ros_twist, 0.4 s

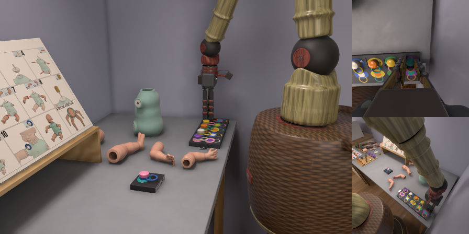R 276 -396 44, 0 0 -100, -30 -95 0, 25. Base. Camera 460 936 437, -3 -96 -29, -100 4 -1

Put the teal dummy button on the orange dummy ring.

twist: {linear: {x: 0.006, y: -0.007, z: 0.042}, angular: {x: 0.00, y: 0.00, z: 0.00}}
gripper: {position: 0.015}
cmd_vel: {linear: {x: 0.000, y: 0.000}, angular: {z: 0.000}}
